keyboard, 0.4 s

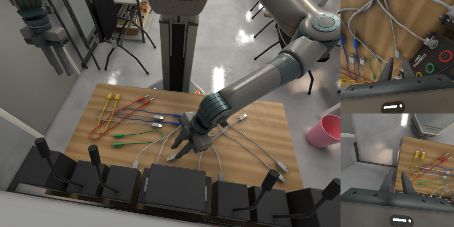R -421 489 496, -2 99 -17, 99 0 -13, 30. L 24 630 218, -39 91 -16, 39 0 -92, 30. Base. Camera 693, 0 85 52, 100 0 0

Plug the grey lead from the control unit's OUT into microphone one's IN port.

L> a7 f31 s3
